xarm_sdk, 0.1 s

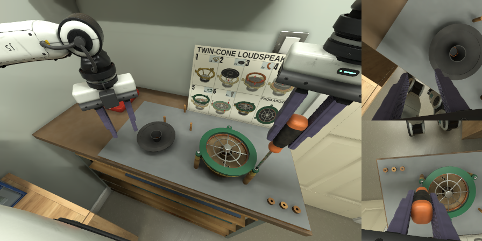R 375 -137 249, 0 0 -100, 29 96 0, 29. L 380 266 149, 0 0 -100, 66 -75 0, 51. Base. Head 15 45. Camera 148 21 476, 68 18 -71, 26 -97 0
right.set_servo_cartesian([375.2, -137.2, 249.0, 180.0, -0.1, 163.3])
right.set_gripper_position(193)
left.set_servo_cartesian([379.5, 266.1, 149.1, 179.9, 0.0, 41.4])
left.set_gripper_position(335)
base.move(0.0, 0.0, 0.0)
head.move(15.1, 45.0)

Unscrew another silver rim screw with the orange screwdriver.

right.set_servo_cartesian([376.4, -137.9, 247.0, 180.0, -0.1, 192.8])
right.set_gripper_position(127)
left.set_servo_cartesian([379.9, 265.9, 149.3, 179.9, 0.0, 41.4])
